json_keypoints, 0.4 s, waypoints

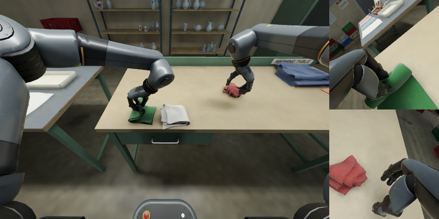R 637 -376 910, 24 10 -96, -44 -88 -20, 55, tips 17 11 124, 27 82 125, 6 82 125, -16 82 121. L 531 127 866, 5 9 -100, -8 -99 -9, 4, tips 17 -32 124, 24 -51 125, 6 -53 125, -13 -48 121. Base. Head 0 45. Camera 131 0 1237, 71 0 -71, 0 -100 0
{"right": {"points": [607.8, -387.8, 1025.7, 653.2, -343.3, 917.4, 620.8, -408.7, 902.5], "thumb": [17.0, 11.2, 123.6], "index": [26.8, 82.4, 124.7], "middle": [5.6, 82.0, 124.5], "ring": [-15.7, 82.2, 121.1]}, "left": {"points": [525.3, 116.7, 985.4, 529.7, 115.1, 864.9, 531.7, 138.8, 867.0], "thumb": [16.7, -31.8, 123.6], "index": [23.8, -51.4, 125.2], "middle": [5.6, -52.9, 125.4], "ring": [-12.7, -48.1, 120.9]}, "base": [0.0, 0.0, 0.000], "head": [0.002, 0.787]}

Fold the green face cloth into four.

{"right": {"points": [607.8, -388.1, 1025.5, 653.3, -343.5, 917.2, 620.8, -408.9, 902.3], "thumb": [16.7, 10.8, 123.8], "index": [26.5, 83.2, 124.3], "middle": [5.6, 81.9, 124.6], "ring": [-15.9, 81.7, 121.0]}, "left": {"points": [522.8, 86.3, 964.6, 528.4, 90.8, 844.4, 530.2, 110.5, 846.9], "thumb": [21.5, -69.4, 106.0], "index": [21.7, -27.5, 113.6], "middle": [5.6, -40.2, 118.1], "ring": [-12.1, -47.5, 120.5]}}
